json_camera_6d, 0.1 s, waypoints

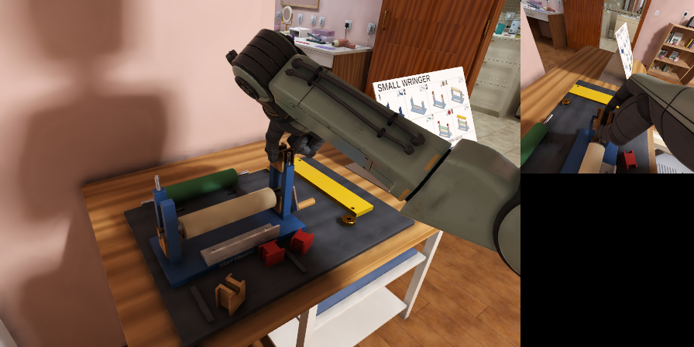R 50 -43 651, -24 60 76, 86 -24 46, 14, tips 19 31 149, 21 75 150, 8 54 76, -13 51 68. Base. Camera 474, 2 -86 -51
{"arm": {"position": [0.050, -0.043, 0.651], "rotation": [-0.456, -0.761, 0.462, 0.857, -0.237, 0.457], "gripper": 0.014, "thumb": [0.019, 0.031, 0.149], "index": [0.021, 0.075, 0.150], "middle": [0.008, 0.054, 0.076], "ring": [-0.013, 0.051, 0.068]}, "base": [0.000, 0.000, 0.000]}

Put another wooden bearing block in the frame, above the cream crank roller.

{"arm": {"position": [0.049, -0.040, 0.651], "rotation": [-0.422, -0.831, 0.363, 0.857, -0.235, 0.458], "gripper": 0.000, "thumb": [0.022, 0.051, 0.144], "index": [0.024, 0.056, 0.144], "middle": [0.008, 0.054, 0.076], "ring": [-0.013, 0.051, 0.068]}, "base": [0.000, 0.000, 0.001]}
